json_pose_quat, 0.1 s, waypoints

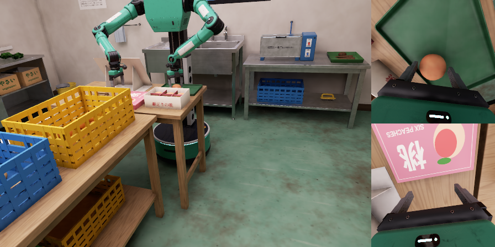R 632 -182 911, 0 -1 -100, 100 1 0, 110. L 397 163 852, 0 0 -100, -72 70 0, 80. Base. Camera 2125 919 1435, -84 -34 -43, -35 94 -7
{"right": {"position": [0.632, -0.182, 0.911], "rotation": [0.004, 0.705, 0.710, -0.001], "gripper": 0.110}, "left": {"position": [0.397, 0.163, 0.852], "rotation": [0.002, -0.390, 0.921, 0.000], "gripper": 0.080}, "base": [0.000, 0.000, 0.000]}

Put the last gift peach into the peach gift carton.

{"right": {"position": [0.632, -0.182, 0.910]}, "left": {"position": [0.396, 0.163, 0.844], "rotation": [-0.001, -0.390, 0.921, -0.001], "gripper": 0.073}, "base": [0.001, -0.001, 0.000]}
